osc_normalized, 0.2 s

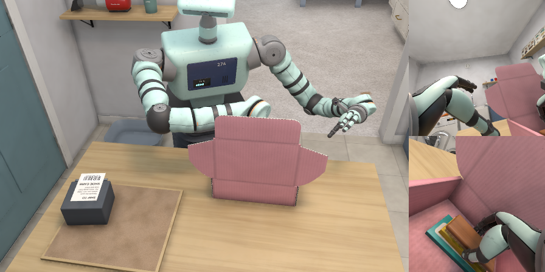R 540 41 49, 0 0 -100, 92 -39 0, 36, tips 13 12 105, 18 61 106, 4 61 106. L 535 293 164, 39 -84 -37, -62 6 -78, 81, tips 13 10 103, 18 -89 104, 3 -90 105. Base. Camera 1314 -254 843, -78 14 -61, 21 98 -5

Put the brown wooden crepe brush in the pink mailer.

[0.000, 0.000, -0.003, 0.000, 0.000, 0.000, 0.01, 0.000, -0.018, 0.001, 0.000, 0.015, 0.001, 0.000, 0.014, 0.001, 0.000, 0.000, 0.000, 0.000, 0.000, 0.000, -1.00, 0.000, 0.000, 0.000, 0.000, 0.000, 0.000, 0.000, 0.000, 0.000, 0.000, 0.000, 0.000]
